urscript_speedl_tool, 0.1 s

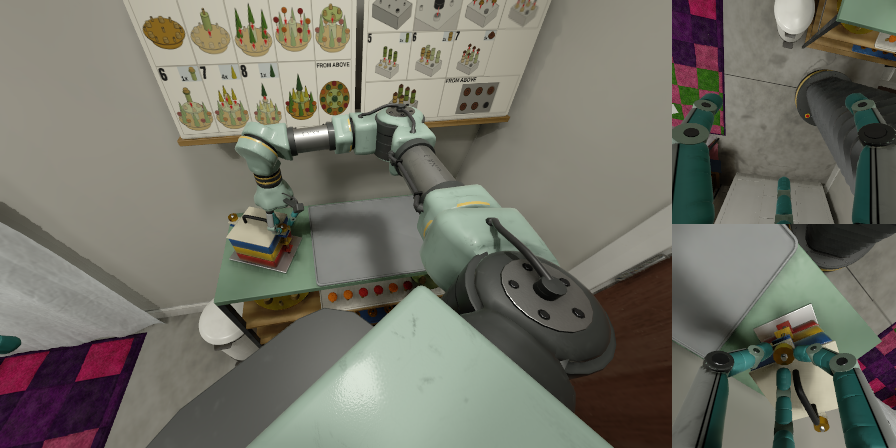R -152 471 422, 1 100 0, -93 1 -36, 27, tips 0 -24 147, 17 12 147, -18 10 147. L -440 290 6, 0 100 0, 64 0 77, 142, tips 0 82 147, 71 -41 147, -71 -41 147. Base. Head -39 48. Camera 625, 0 74 67, 100 0 0

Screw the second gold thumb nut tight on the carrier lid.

speedl(in_tool([-0.001, -0.003, -0.004, 0.01, 0.00, -1.81]), a=5) # right
rq_move(181) # right
set_thumb([0.000, 0.029, -0.007]) # right
set_index([-0.003, -0.018, 0.001]) # right
set_middle([0.010, -0.009, 0.000]) # right
speedl(in_tool([0.000, 0.000, 0.000, 0.00, 0.00, 0.00]), a=5) # left
rq_move(0) # left
set_thumb([0.000, 0.000, 0.000]) # left
set_index([0.000, 0.000, 0.000]) # left
set_middle([0.000, 0.000, 0.000]) # left
set_base([0.000, 0.000, 0.00])
set_head([0.00, 0.00])
